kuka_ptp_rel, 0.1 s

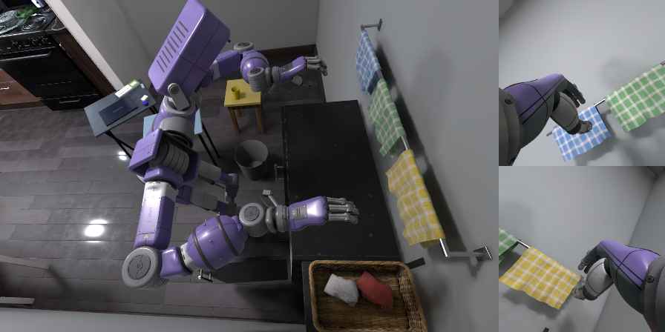R joints 146 94 -116 123 -12 -30 99, 569 -373 1161, 87 0 -50, 50 0 87, 40, tips 15 19 124, 21 74 126, 4 74 126, -12 75 121. L joints 96 52 -65 136 -9 -79 76, 569 134 1161, 87 0 -50, -50 0 -87, 40, tips 15 -19 124, 21 -74 125, 4 -74 125, -13 -75 122. Torso joints 404. Base. Camera 428 -582 1750, -14 52 -84, 99 3 -15

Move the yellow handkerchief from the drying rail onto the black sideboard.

R: PTP_REL {A1 0.03, A2 0.15, A3 0.11, A4 0.26, A5 0.22, A6 -0.09, A7 -0.28}
R: GRIP(39.9)
L: PTP_REL {A1 -0.02, A2 0.16, A3 0.06, A4 0.23, A5 0.02, A6 -0.07, A7 0.04}
L: GRIP(40.1)
SET_base({forward 19.7, left -11.7, turn_left -0.02})
